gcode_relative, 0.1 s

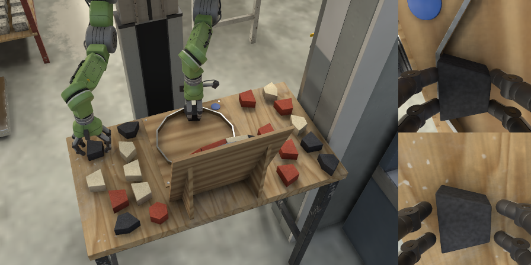R 427 -348 34, 0 0 -100, 18 98 0, 63, tips 18 -40 147, 18 39 147, -18 39 147, -18 -39 147. L 385 33 45, 0 0 -100, 97 -26 0, 47, tips 18 31 146, 18 -32 146, -18 -31 146, -18 31 146. Base. Camera 1368 -289 1161, -60 21 -77, 33 94 0

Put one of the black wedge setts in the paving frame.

T1 G91 G1 X-0.4 Y0.1 Z0.0 A0.0 B0.0 C0.0 S63.4
T2 G91 G1 X0.0 Y-0.2 Z-0.7 A0.0 B0.0 C0.0 S31.8
